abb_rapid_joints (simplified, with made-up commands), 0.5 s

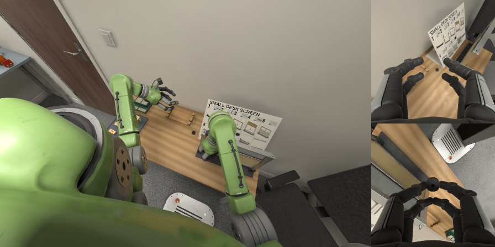R joints -38 -27 69 77 75 -164 -27, 354 20 1024, 0 1 -100, -77 64 1, 20, tips 18 -18 146, 18 18 146, -18 5 142, -18 -7 142. L joints 37 -24 80 55 95 -125 62, 516 283 1103, 49 -59 -64, -76 -64 0, 39, tips 19 28 147, 18 -28 147, -18 -28 147, -18 28 147. Torso joints 825. Base. Camera 95 28 1658, 49 21 -85, 40 -92 0
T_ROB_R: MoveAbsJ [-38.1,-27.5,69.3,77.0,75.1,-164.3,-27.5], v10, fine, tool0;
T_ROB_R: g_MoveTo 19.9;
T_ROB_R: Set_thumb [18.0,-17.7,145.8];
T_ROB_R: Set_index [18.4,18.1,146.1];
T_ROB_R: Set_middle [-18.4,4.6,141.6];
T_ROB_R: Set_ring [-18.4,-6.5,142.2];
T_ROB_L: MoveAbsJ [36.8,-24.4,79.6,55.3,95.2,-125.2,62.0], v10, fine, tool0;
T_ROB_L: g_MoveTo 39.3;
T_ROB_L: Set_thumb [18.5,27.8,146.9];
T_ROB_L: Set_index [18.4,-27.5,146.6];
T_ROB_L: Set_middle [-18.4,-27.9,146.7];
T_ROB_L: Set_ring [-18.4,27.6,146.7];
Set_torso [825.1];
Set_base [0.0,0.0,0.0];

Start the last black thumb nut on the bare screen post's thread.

T_ROB_R: MoveAbsJ [-17.8,-39.8,82.8,75.5,76.0,-165.7,-88.5], v300, fine, tool0;
T_ROB_R: g_MoveTo 4.8;
T_ROB_R: Set_thumb [18.0,-0.5,138.7];
T_ROB_R: Set_index [18.4,-6.9,135.1];
T_ROB_R: Set_middle [-18.4,-5.4,136.5];
T_ROB_R: Set_ring [-18.4,4.7,137.0];
T_ROB_L: MoveAbsJ [36.7,-24.3,79.5,55.3,95.1,-125.1,62.0], v10, fine, tool0;
T_ROB_L: g_MoveTo 39.4;
T_ROB_L: Set_index [18.4,-27.3,146.7];
T_ROB_L: Set_middle [-18.4,-27.8,146.7];
T_ROB_L: Set_ring [-18.4,27.2,146.6];
Set_base [0.0,-0.1,0.0];
